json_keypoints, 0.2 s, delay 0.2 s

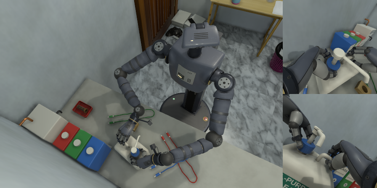R 666 -76 965, 68 7 -73, 73 8 68, 8, tips 15 34 124, 21 58 125, 3 56 125, -13 56 121, -28 56 109. L 671 27 959, -13 -75 -64, -99 17 0, 47, tips 17 -13 125, 24 -77 126, 6 -75 125, -10 -41 56, -22 -41 51. Base. Camera 751 312 2147, -31 -39 -87, -63 77 -11
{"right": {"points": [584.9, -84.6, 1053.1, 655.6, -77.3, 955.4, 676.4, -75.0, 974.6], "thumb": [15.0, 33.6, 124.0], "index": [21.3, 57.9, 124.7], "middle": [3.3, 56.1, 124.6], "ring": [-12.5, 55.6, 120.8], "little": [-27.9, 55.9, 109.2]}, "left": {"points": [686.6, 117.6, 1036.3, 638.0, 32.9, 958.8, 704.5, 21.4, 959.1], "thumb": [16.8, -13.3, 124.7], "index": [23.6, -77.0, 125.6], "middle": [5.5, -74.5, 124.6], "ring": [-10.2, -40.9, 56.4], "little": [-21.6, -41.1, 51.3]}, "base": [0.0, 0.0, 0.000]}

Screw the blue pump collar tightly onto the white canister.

{"right": {"points": [584.3, -84.3, 1055.0, 658.2, -76.3, 960.3, 672.8, -74.6, 973.9], "thumb": [14.4, 64.7, 110.0], "index": [20.3, 43.0, 118.7], "middle": [4.0, 48.6, 121.0], "ring": [-12.1, 52.9, 119.8], "little": [-27.8, 55.9, 109.2]}, "left": {"points": [691.5, 111.9, 1035.5, 644.0, 28.9, 958.8, 692.9, 16.3, 958.8], "thumb": [16.4, -52.9, 112.6], "index": [22.1, -57.0, 121.0], "middle": [5.8, -58.1, 120.3], "ring": [-10.1, -42.3, 56.4], "little": [-21.6, -41.2, 52.2]}}
